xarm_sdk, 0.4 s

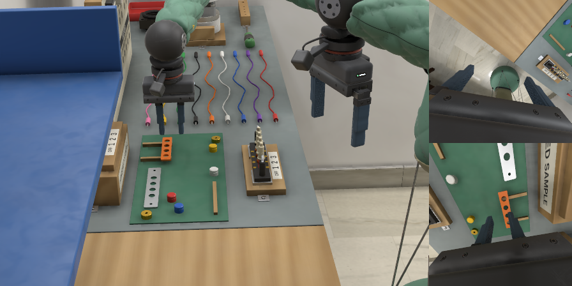R 748 -256 68, -1 0 -100, 92 -39 -1, 32. L 631 224 266, 0 0 -100, 0 -100 0, 110. Camera 1232 1107 790, -35 -81 -47, -91 41 -2
right.set_servo_cartesian([747.6, -256.3, 68.0, -179.5, 0.0, 67.2])
right.set_gripper_position(249)
left.set_servo_cartesian([630.7, 224.2, 265.6, -179.9, 0.1, 0.1])
left.set_gripper_position(850)

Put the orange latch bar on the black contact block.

right.set_servo_cartesian([757.8, -271.1, 46.7, -179.8, 0.0, 67.2])
left.set_servo_cartesian([630.6, 224.4, 265.5, -179.8, 0.1, 0.1])
